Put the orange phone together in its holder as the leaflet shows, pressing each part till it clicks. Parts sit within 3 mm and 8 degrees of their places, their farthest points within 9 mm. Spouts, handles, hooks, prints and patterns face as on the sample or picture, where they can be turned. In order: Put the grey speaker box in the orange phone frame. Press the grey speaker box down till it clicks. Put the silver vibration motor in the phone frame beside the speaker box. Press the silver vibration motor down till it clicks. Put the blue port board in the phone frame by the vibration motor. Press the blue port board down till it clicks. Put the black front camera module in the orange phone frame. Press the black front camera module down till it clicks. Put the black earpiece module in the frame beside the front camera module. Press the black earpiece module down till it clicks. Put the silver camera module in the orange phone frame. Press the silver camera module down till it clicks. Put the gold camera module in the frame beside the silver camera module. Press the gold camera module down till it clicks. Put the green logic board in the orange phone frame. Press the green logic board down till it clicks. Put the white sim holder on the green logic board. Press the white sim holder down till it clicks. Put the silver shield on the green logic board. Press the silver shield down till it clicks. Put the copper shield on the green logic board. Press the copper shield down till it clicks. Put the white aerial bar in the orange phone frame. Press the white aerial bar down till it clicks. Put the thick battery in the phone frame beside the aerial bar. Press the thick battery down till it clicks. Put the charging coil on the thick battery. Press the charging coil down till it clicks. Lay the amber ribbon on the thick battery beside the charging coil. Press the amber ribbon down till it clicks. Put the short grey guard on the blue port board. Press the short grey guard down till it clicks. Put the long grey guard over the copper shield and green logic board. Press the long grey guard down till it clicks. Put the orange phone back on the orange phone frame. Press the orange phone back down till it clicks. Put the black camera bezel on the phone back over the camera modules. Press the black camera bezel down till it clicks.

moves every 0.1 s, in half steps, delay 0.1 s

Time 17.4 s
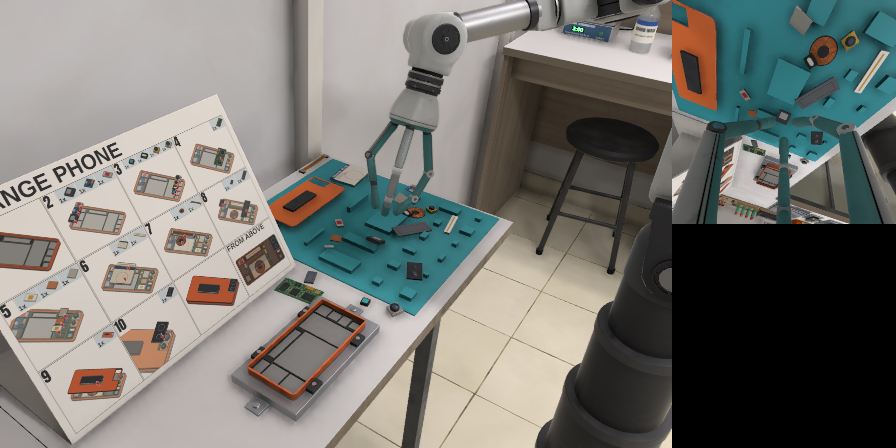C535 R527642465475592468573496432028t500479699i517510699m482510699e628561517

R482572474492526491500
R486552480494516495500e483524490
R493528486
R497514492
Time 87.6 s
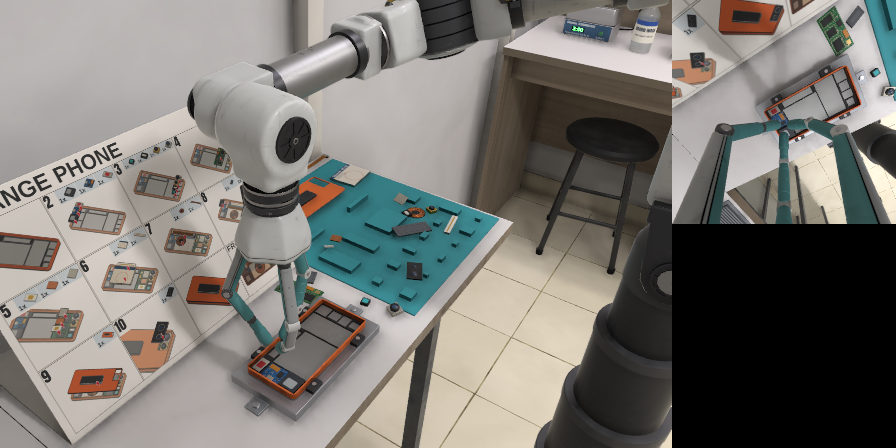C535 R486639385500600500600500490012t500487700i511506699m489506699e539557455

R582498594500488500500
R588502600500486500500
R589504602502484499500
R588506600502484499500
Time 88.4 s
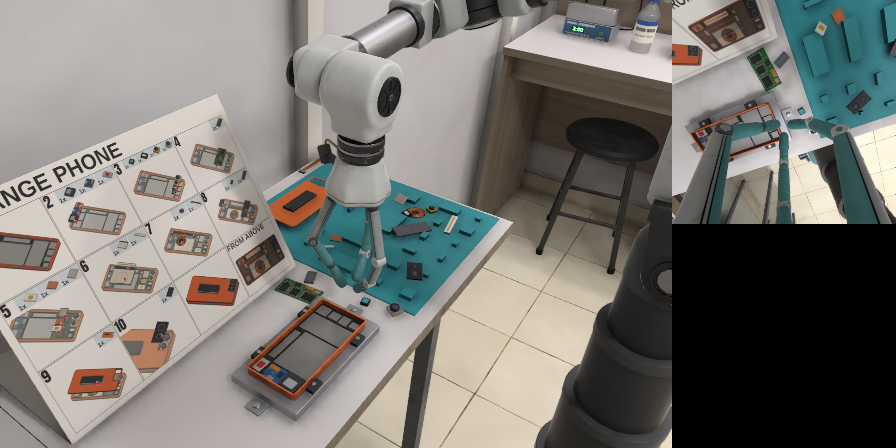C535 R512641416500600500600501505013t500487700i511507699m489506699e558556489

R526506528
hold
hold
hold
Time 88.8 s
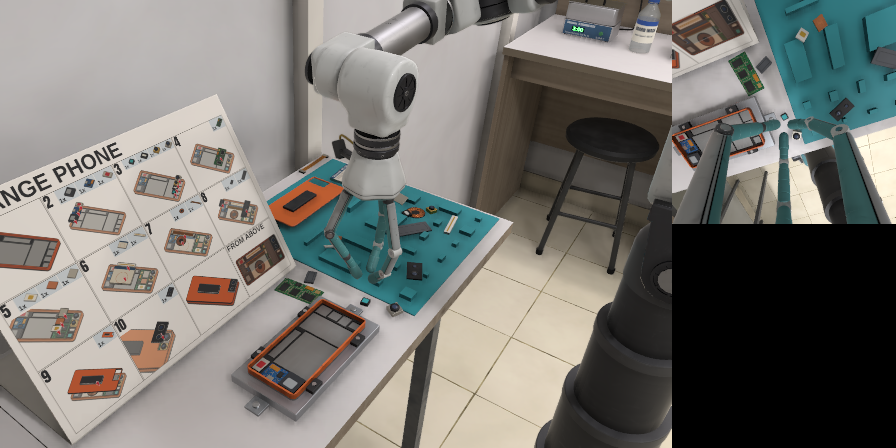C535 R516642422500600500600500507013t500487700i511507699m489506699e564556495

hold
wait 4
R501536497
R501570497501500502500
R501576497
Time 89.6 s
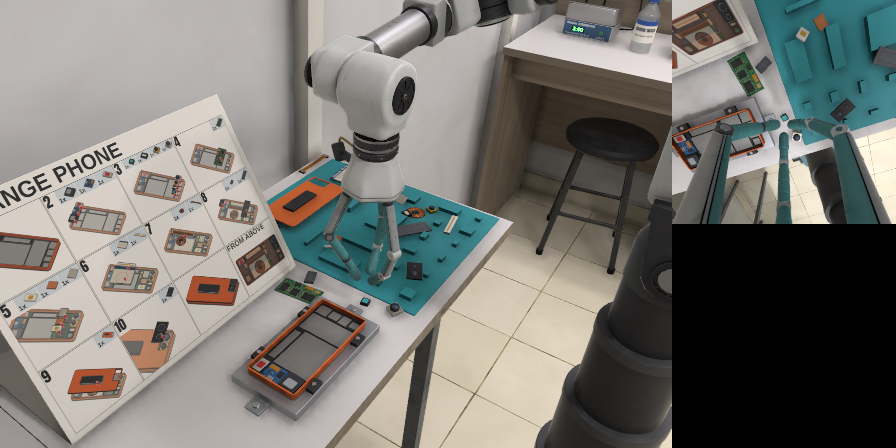C535 R516645422500600500600500507013t500487700i511507699m489506699e564557495

R501556497
R501530497
R502516499
hold
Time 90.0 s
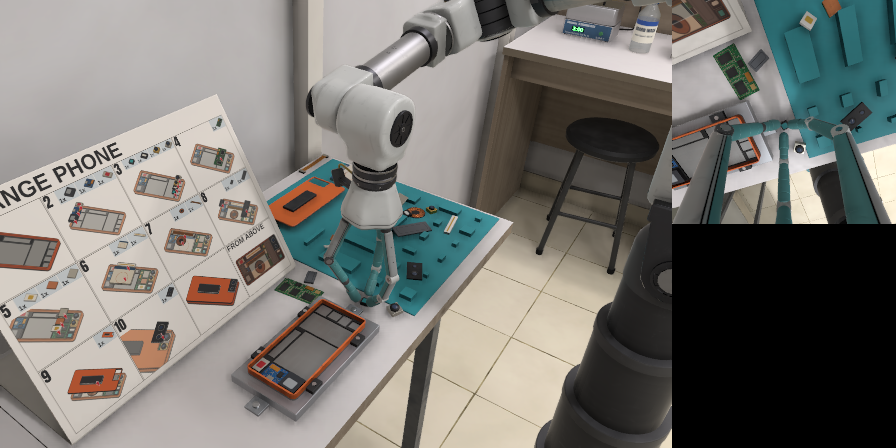C535 R516654421500600500600500507013t500487700i511507699m489506699e565562493

R501504497
R501500497
hold
hold
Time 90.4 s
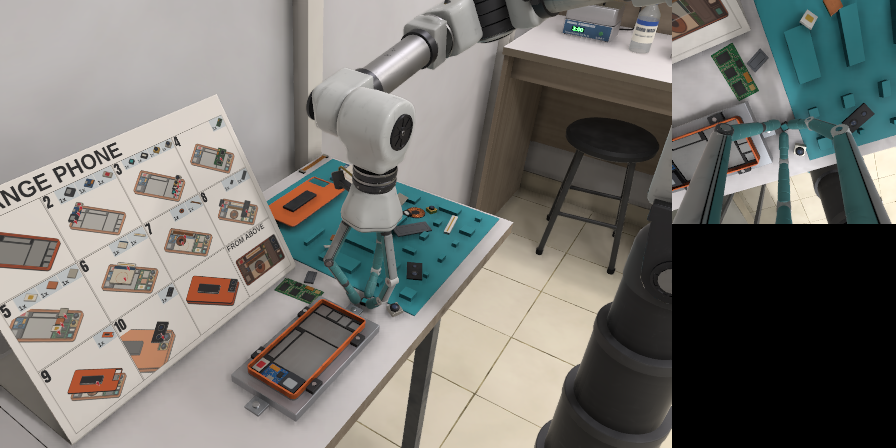C535 R516655422500600500600500507013t500487700i511507699m489506699e565563493

Rt500504500i496498500m503498500
Rt500504499i495497499m505498499
Rt500502500i499499500m501500500
Rt500503499i498498499m502499499
Rt500506498i493496497m506496497
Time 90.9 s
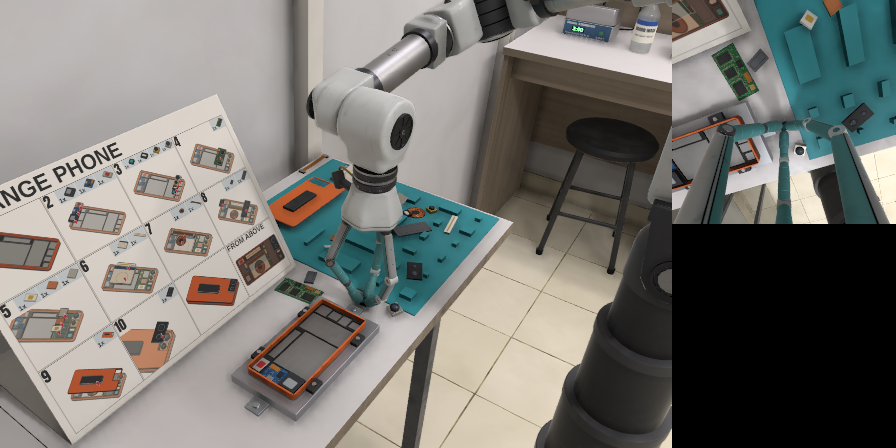C535 R516655422500600500600500507006t500490699i508505699m492505699e565562493

Rm507496497
Rt500504499i495497498m505497498
Rt500503499i496498499m504497499
hold
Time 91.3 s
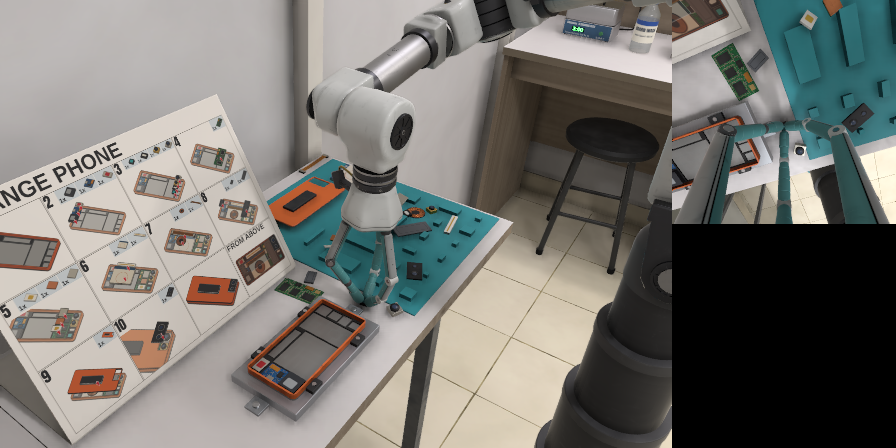C535 R516655422500600500600500507004t500492699i507504698m492505698e565562493

hold
R501496497
R501490497
R501482497
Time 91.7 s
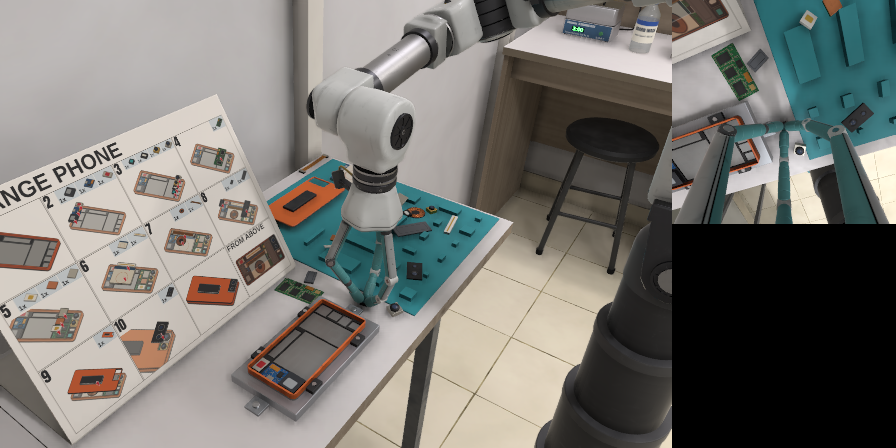C535 R516654422500600500600500507004t500492699i507504699m492505699e565562493

R501472497
R501466497
R499464498
R501472497
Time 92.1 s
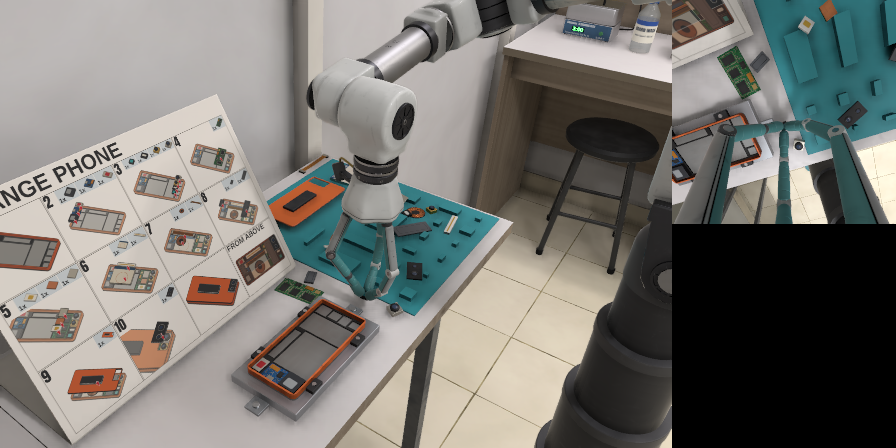C535 R516650422499600500600500507004t500492699i507504699m492505699e565561493

hold
hold
hold
hold
R499488491500488500500
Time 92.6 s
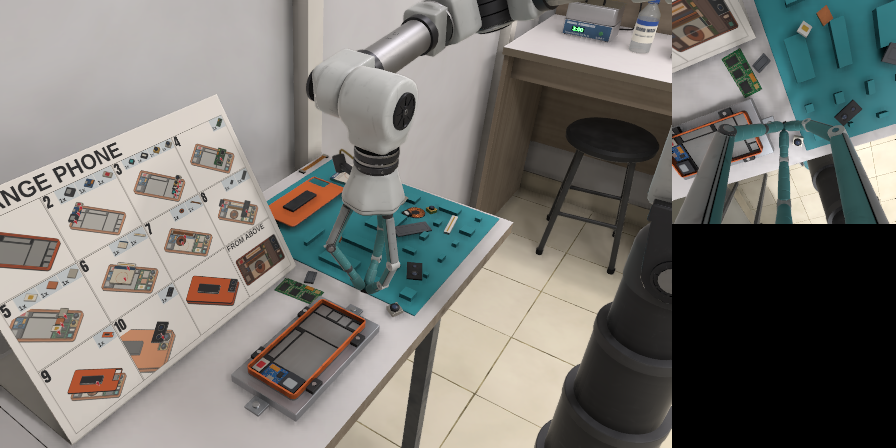C535 R516648422500600500600500507004t500492699i507504699m492505699e565559494

R496480483500472500500
R492476474500450500500
R489480466502432499500
R490484464502420499500
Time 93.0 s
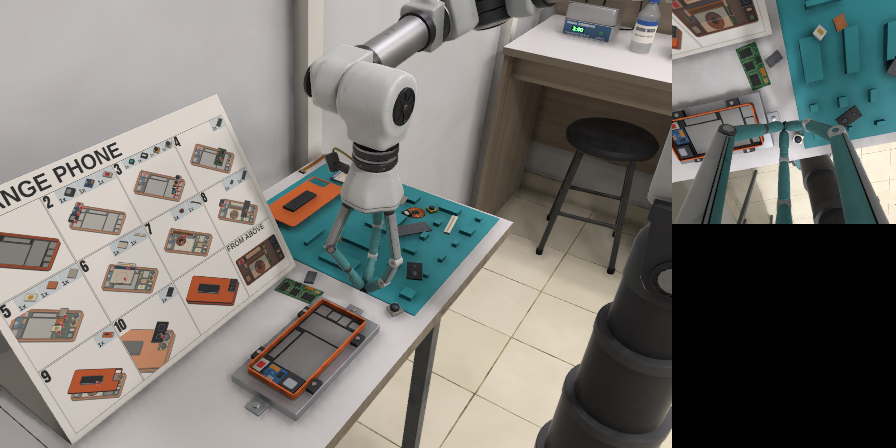C535 R515645419500600500597500524004t500492699i507504699m492505699e563558493

R490488461500416500500
R491492462500414500500
R491496462500412500500
R491500462500412500500
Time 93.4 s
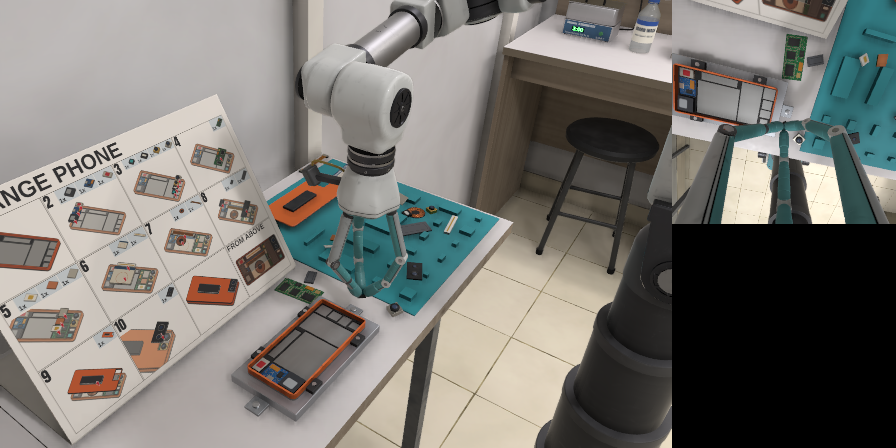C535 R513644413500600500576500565004t500492699i507504699m492505699e558554489

R488502462500414500500
R490504464500418500500
R491506465500424500500
R491510470500438500500
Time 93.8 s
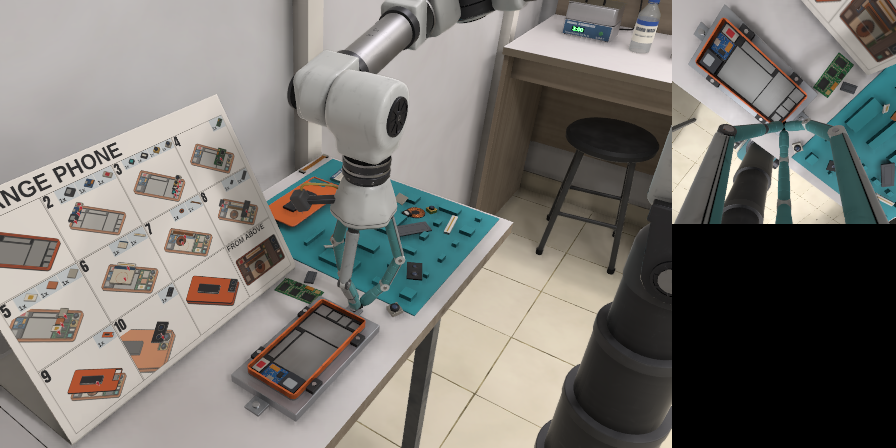C535 R512644408500600500537500593004t500492699i507504699m492505699e553552485

R495512475500454500500
R496508483500472500500
R499504491
hold
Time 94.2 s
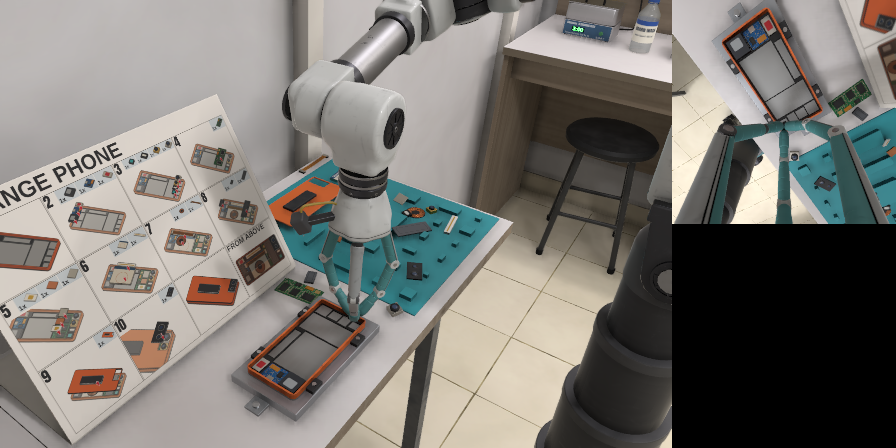C535 R511646404500600500513500599004t500492699i507504699m492505699e550552481

hold
hold
R501510497
R501520497
R501522497
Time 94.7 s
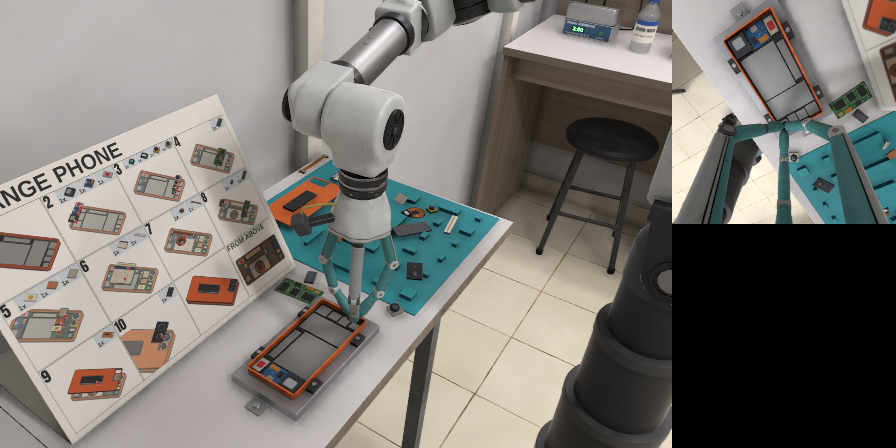C535 R511646404500600500511500599004t500492699i507504699m492505699e550552481

R501516497
hold
hold
hold
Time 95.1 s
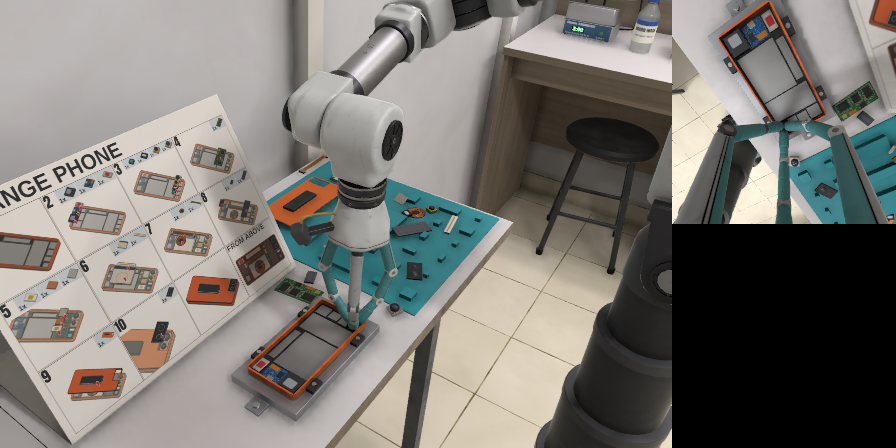C535 R511650404500600500512500599004t500492699i507504699m492505699e550554480

hold
Rt500502500i497498499m504498499
Rt500499500i500500499m501499499
R501496497t500497500i503501500m498501500
R501490497t500496501i503502501
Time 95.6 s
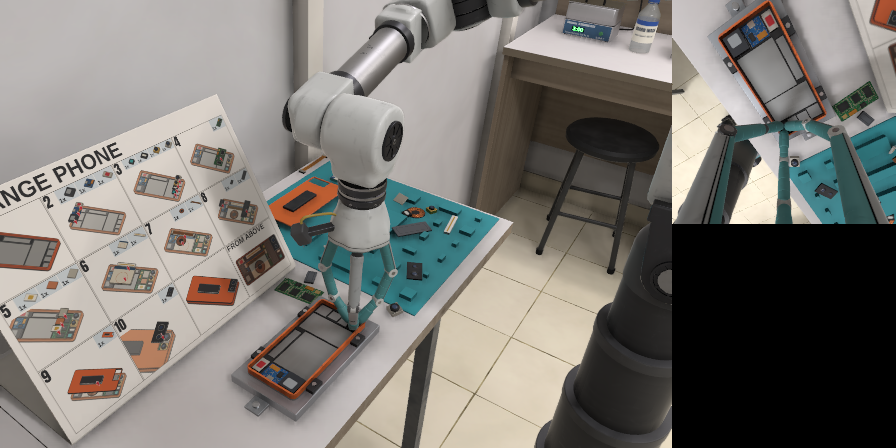C535 R511650404500600500512500599004t500491699i507504698m492504699e550554480

R501480497i503502501m497502501
R501470497
R502470499
R501476497
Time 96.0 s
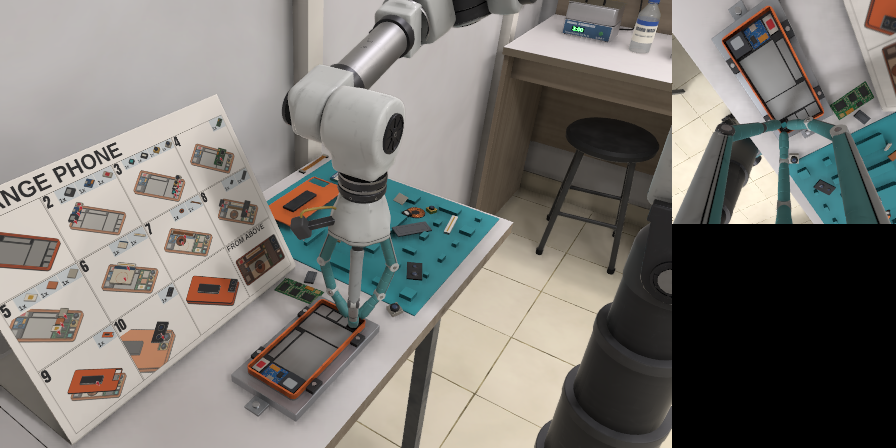C535 R511647404500600500511500599011t500488700i510506699m490506699e550553481

R501484497
hold
hold
hold
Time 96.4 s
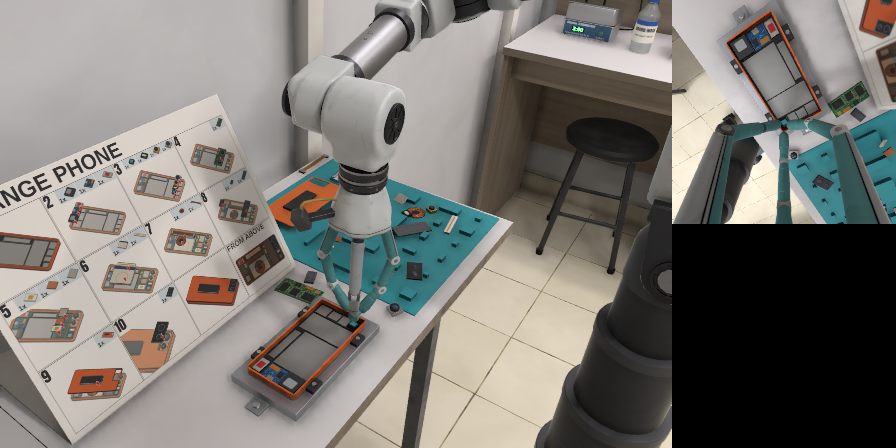C535 R511644404500600500512500599011t500488700i510506699m490506699e550551481

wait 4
R484498484t500502500i499499500m501499500
R470502474t500508497i491495497m509495497
R472520473t500502500i499499500m502499500
R483540482500498500500t500505498i494497498m506497498
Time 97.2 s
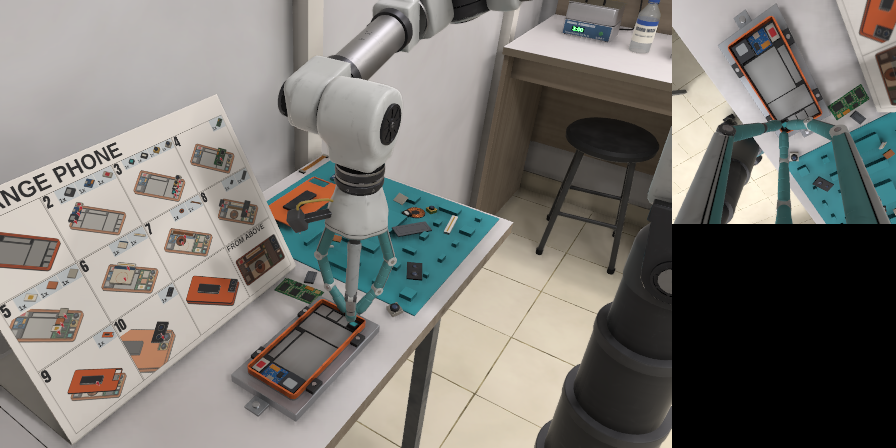C535 R509644403500600500512500599009t500489700i510506699m490505699e549552479

R495538493t500498501i502501501m498501501
R501524497i502501501m498501501
R502508499
R503502501
